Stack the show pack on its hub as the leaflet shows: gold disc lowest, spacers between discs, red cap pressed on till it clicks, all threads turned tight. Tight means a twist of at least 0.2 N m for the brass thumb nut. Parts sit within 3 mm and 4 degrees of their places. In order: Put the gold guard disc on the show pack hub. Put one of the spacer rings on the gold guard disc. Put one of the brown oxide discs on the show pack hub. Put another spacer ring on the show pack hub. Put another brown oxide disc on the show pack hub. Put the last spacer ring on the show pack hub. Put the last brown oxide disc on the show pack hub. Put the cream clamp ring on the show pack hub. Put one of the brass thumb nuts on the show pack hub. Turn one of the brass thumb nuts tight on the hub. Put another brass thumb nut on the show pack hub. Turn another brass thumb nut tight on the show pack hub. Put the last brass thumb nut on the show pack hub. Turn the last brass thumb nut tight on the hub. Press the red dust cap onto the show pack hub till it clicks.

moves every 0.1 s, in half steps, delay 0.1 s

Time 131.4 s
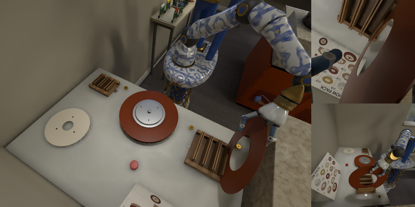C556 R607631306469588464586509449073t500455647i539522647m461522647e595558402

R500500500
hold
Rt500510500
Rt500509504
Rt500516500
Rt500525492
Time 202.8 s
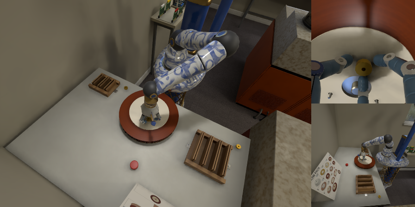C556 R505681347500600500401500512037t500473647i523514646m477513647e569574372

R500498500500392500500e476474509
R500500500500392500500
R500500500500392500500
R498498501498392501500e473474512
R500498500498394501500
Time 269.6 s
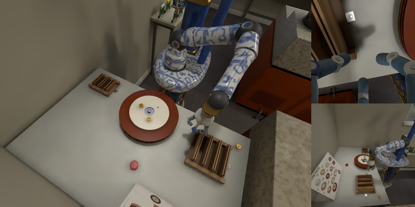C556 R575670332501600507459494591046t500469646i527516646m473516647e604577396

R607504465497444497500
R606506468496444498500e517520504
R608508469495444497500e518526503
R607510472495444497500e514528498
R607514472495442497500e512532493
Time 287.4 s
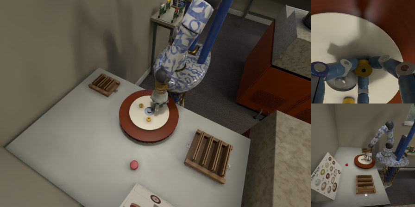C556 R518681368500600500557500418020t500483645i516509645m485509645e550547393

R500498500500606500500
R500498500500608500500
R500498500500608500500e538518486
R500498500500606500500
R500498500500608500500e539522488
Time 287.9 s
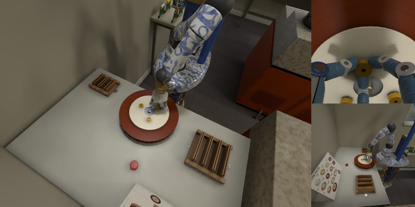C556 R518681368500600500462500407020t500483645i516509645m485509645e560552389

R499498498499608498500
R499498498500606500500e537524488
R499498498500608500500
R500498500500608500500e538526489
R500498500500608500500
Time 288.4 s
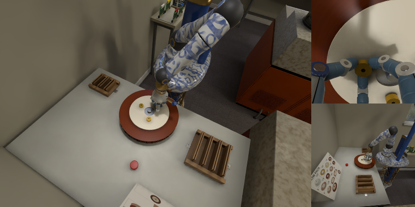C556 R519681368500600500402500482020t500482645i516509645m484508645e570558386

R499498498500606500500
R497498500500606500500e531526490
R497498500500608500500
R500498500500608500500e531528490
R498498501500608500500
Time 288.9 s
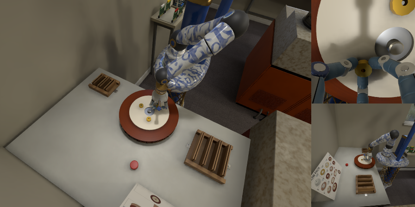C556 R519681368500600500432500573020t500483645i516509645m484508645e578565383

R498498501500608500500
R498498501500608500500e523526493
R498498501500608500500
R498498501501608502500e522528495
R498498501500608500500
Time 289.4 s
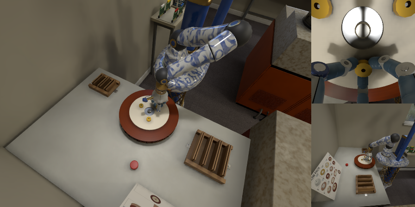C556 R519681368500600500525500597020t500482645i516509645m484508645e584572381

R498498501500608500500e518526493
R498498501500600500500
R500498500502562499500
hold
R498498501500504500500m528486480
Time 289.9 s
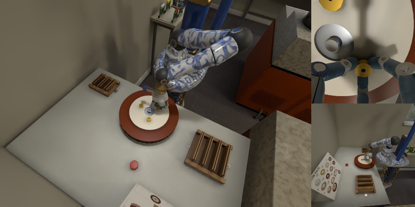C556 R519681368500600500580500560020t500483645i516509645m484508645e587576380

hold
Rt500516492i479488487m522489487
Rt500505498i492496497m508496497
R500498500500498500500t500499500i501500500m499500500
Rt500499500i501500500
R500500500500496500500t500499499i501501499m499501499
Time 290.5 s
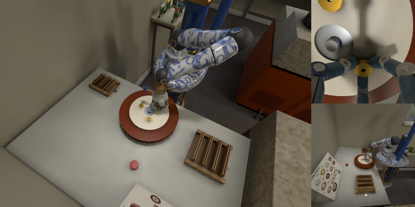C556 R518681368500600500580500560024t500481645i517510646m482509646e587576380

R498498501500482500500t500498499i501501499m499501499
R498498501500464500500t500496500i503502500m497502500
R500498500500434500500t500497500i503501500e495490504
R500500500500408500500
R500500500500396500500t500498501i502501501m498502501
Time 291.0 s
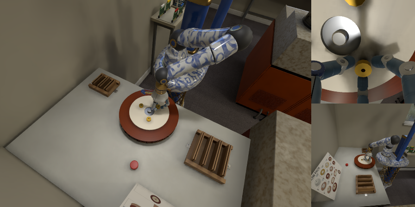C556 R518681368500600500544500590031t500477645i520512645m479511646e585573381

R500498500500394500500t500497501i502501501m498502501e485476507
R500498500498392501500t500497501i502501501
R500500500498394501500t500498501
R500500500500394500500m499501500e482478507
R500500500500392500500i501501500
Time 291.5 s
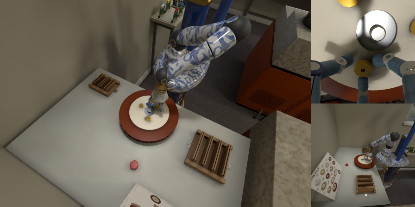C556 R518681368500600500449500586036t500474646i522513646m477513646e580567383

R500498500500394500500
R500498503500394500500e475474511
R500498500500394500500
R500500500500394500500
R500500500500394500500e469474510
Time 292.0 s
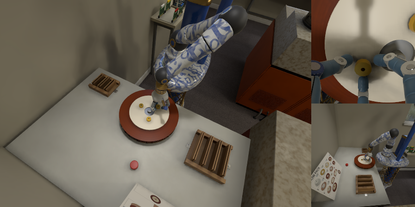C556 R518681368500600500400500505037t500473647i523514646m477514646e572559385

R500500500500392500500
R500498500500394500500
R499498498500394500500e466476513
R500500500500394500500
R500500500500394500500e466480513
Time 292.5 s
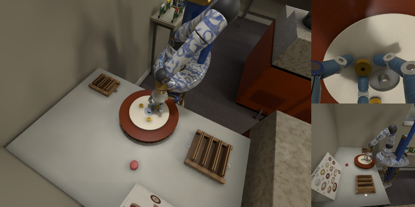C556 R519681368500600500441500419038t500473647i523514646m477514646e562553389

R498498501500394500500
R500498500500394500500e466482513
R500500500500394500500
R500500500500394500500
R500500500500394500500e468488511
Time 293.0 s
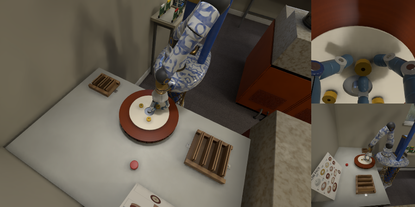C556 R518681368500600500536500407038t500473647i523514646m477514646e552548392

R500498500500396500500
R500500500500394500500
R500500500500394500500e471492509
R500500500500394500500
R500500500498402501500
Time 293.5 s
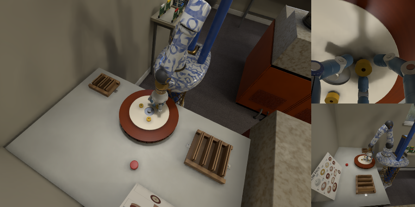C556 R519681368500600500598500479038t500473647i523514646m477514646e544546395

R497500500498438501500
R500500500500478500500
hold
hold
Rt500503500i498499500m502499500
R498500501500502500500t500508500i493496500m507496500
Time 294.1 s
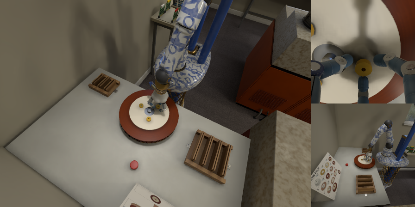C556 R519681368500600500600500507037t500474647i523514646m477514646e541545396

Rt500506500i495497500m505497500
Rt500507497i491495496m509495496
Rt500502500i499499500m501499500
R500498500500504500500t500502499i498498499m502498499
R500498500500512500500t500511495i486492493m514492493
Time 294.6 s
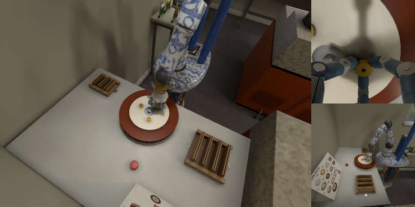C556 R518681368500600500600500505024t500481646i518510646m482511646e541545396

R500500500500526500500t500520490i474485484m525485484
R500500500500560500500t500523487i471484480m529483480e522506492
R500498500500590500500
R500498500500604500500
R500498500500608500500e535510489
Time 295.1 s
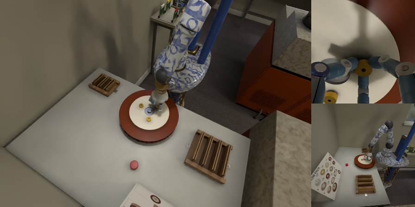C556 R518681368500600500584500446020t500483645i516509645m485509645e547546394

R500498500500608500500m527484481
R500498500499606498500e537512488
R500498500499608498500
R502498499500608500500
R500498500500606500500
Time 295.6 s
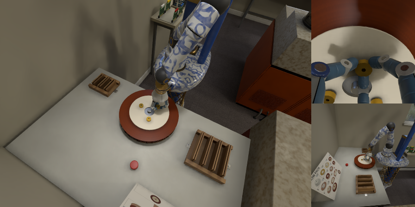C556 R518681368500600500500500400020t500483645i516509645m485509645e557550391

R500498500500606500500e538520486
R499500498500606500500
R499498498500606500500
R499498498500608500500e538524489
R499498498500608500500
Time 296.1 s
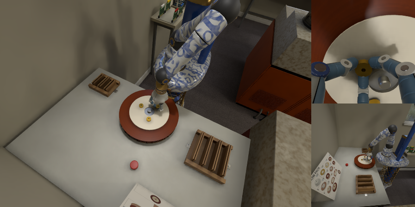C556 R519681368500600500416500446020t500483645i516509645m485509645e567555387

R499498498500608500500e537526488
R497500500500608500500
R498498501500608500500e533528490
R498498501500608500500
R498498501500608500500
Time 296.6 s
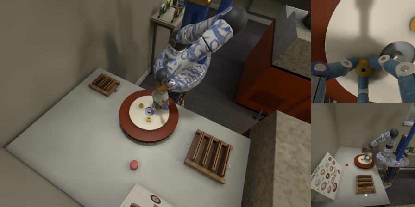C556 R519681368500600500409500541020t500483645i516509645m484509645e576563384

R498498501500608500500e528526490
R498498501500608500500
R498498501500606500500e525528492
R498498501500608500500
R498498501501606502500
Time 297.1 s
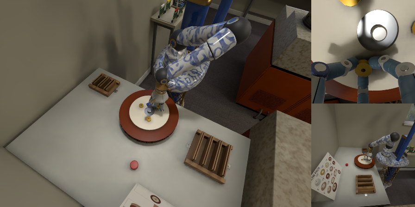C556 R519681368500600500486500599020t500483645i516509645m484509645e582570382

R498498501500606500500e520526493
R498498501500608500500
R498498501502608499500
R498498501502600499500e515522496
R498498501500564500500
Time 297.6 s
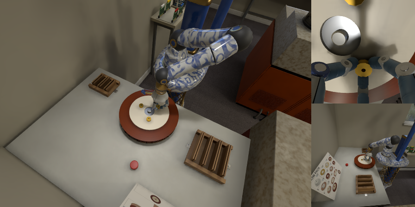C556 R518681368500600500574500567020t500483645i516509645m484509645e586576380

hold
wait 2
Rt500511495i485492492m515491492
Rt500501500i499500500m501500500
Rt500499500i501500500m500501500
R501498502500496500500t500499500i501500500m499501500
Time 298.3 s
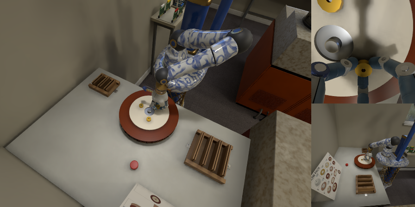C556 R518681368500600500581500559022t500482646i517510646m483510646e587577380

R501498502500482500500t500498499i501500499
R500498500500464500500t500498499i502501499m499501499
R500500500500434500500t500494500i505503500m496503500e493488501
R500500500500408500500
R500500500500396500500i504502501m496502501
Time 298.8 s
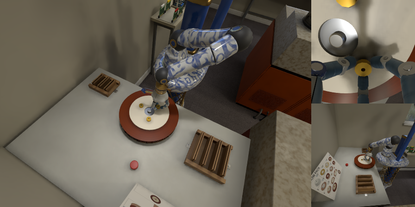C556 R518681368500600500553500585031t500476646i520512645m480512646e585574381

R500498500500394500500t500498501e485478507
R500498500500394500500
R500500500500394500500
R500500500498392501500e478474508
R500498500498392501500
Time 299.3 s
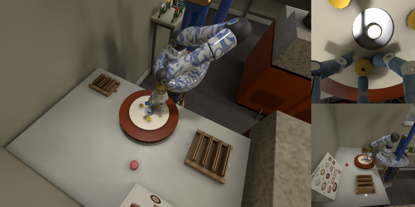C556 R518681368500600500458500591037t500473647i523513646m477513647e580567383

R500498500500394500500e478476508
R498500501500394500500
R500500500500394500500
R500498500500394500500e472474510
R500498500500394500500
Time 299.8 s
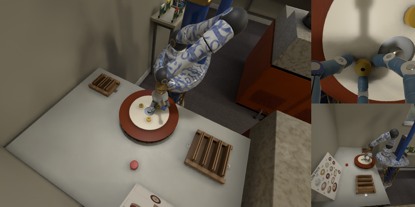C556 R519681368500600500401500515037t500473647i523513646m477513647e573560385

R500500500500392500500
R500500500500392500500e468476511
R500498500500394500500
R500498500500394500500
R498500501500394500500e465480511
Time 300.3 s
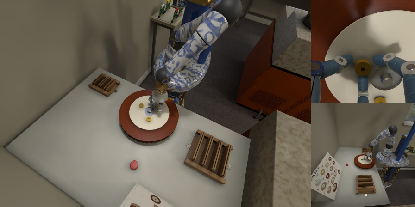C556 R519681368500600500433500425037t500473647i523513646m477513647e563553389

R498500501500394500500
R502500499500394500500
R499498498500394500500e466484513
R499498498500394500500
R500500500500394500500
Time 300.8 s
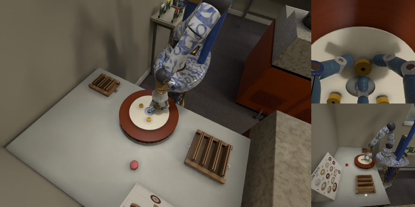C556 R518681368500600500527500404037t500473647i523513646m477513647e553548392

R500500500500394500500e469488510
R500500500498394501500
R500500500498396501500
R498500501500394500500
R500500500501400502500e478496508
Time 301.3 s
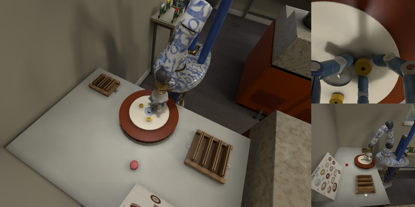C556 R518681368500600500595500469037t500473647i523513646m477513647e544546395

R500500500500438500500
R500500500500478500500
hold
hold
Rt500503500i499499501m503499500
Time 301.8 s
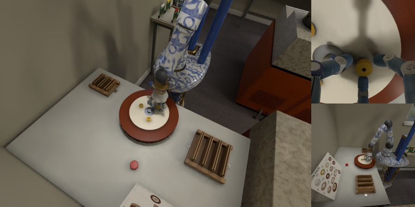C556 R518681368500600500600500507037t500473647i523513646m477513647e542545396

R501500502500502500500t500509500i494496501m507496500
Rt500507500i495497500m505497500
Rt500507497i490494496m509494496
Rt500515493i480489489m520488489
R500498500500504500500t500522488i474485482m527484482
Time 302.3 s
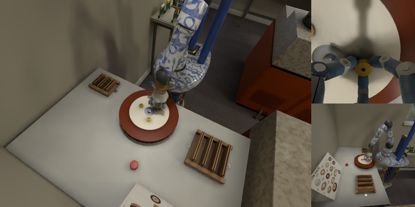C556 R519681368500600500600500506022t500481646i517509646m484509646e542545396

R500498500500512500500i475486483
R500498500500526500500
R500498500500560500500i475486483
R500498500500592500500t500521489i474486483e529506491
R500498500500606500500t500522488i473485482m527484481
